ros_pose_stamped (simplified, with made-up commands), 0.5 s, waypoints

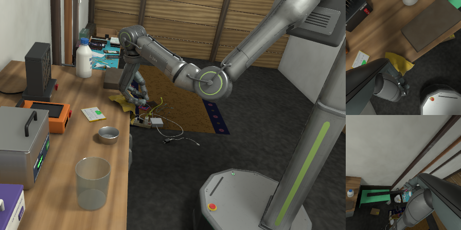R 673 -22 1725, 0 0 -100, 100 0 0, 114, tips 18 -13 147, 25 124 148, 5 125 149, -15 125 145, -33 123 122. L 525 389 828, -55 -40 -73, -59 -43 68, 0, tips 16 -48 148, 26 -58 149, 5 -60 149, -15 -61 145, -33 -64 130. Camera -11 1275 1365, 36 -79 -50, -85 -49 17
right_pose: {position: {x: 0.6734, y: -0.0217, z: 1.7248}, orientation: {x: -0.707, y: -0.707, z: 0.002, w: 0.000}}
right_gripper: {position: 0.1142}
right_thumb: {thumb_x: 0.0177, thumb_y: -0.0127, thumb_z: 0.1470}
right_index: {index_x: 0.0251, index_y: 0.1241, index_z: 0.1484}
right_middle: {middle_x: 0.0047, middle_y: 0.1247, middle_z: 0.1491}
right_ring: {ring_x: -0.0149, ring_y: 0.1251, ring_z: 0.1447}
right_little: {little_x: -0.0334, little_y: 0.1230, little_z: 0.1224}
left_pose: {position: {x: 0.5248, y: 0.3893, z: 0.8276}, orientation: {x: 0.828, y: -0.425, z: -0.167, w: 0.326}}
left_gripper: {position: 0.0000}
left_thumb: {thumb_x: 0.0155, thumb_y: -0.0477, thumb_z: 0.1479}
left_index: {index_x: 0.0260, index_y: -0.0581, index_z: 0.1489}
left_middle: {middle_x: 0.0047, middle_y: -0.0603, middle_z: 0.1490}
left_ring: {ring_x: -0.0150, ring_y: -0.0613, ring_z: 0.1447}
left_little: {little_x: -0.0326, little_y: -0.0635, little_z: 0.1302}

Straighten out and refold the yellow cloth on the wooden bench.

right_pose: {position: {x: 0.6735, y: -0.0216, z: 1.7252}, orientation: {x: -0.707, y: -0.707, z: 0.001, w: 0.000}}
left_pose: {position: {x: 0.5465, y: 0.4017, z: 0.8576}, orientation: {x: 0.854, y: -0.438, z: -0.126, w: 0.251}}
left_gripper: {position: 0.0172}
left_thumb: {thumb_x: 0.0169, thumb_y: -0.0373, thumb_z: 0.1475}
left_index: {index_x: 0.0263, index_y: -0.0726, index_z: 0.1496}
left_middle: {middle_x: 0.0047, middle_y: -0.0723, middle_z: 0.1489}
left_ring: {ring_x: -0.0150, ring_y: -0.0723, ring_z: 0.1447}
left_little: {little_x: -0.0340, little_y: -0.0753, little_z: 0.1302}
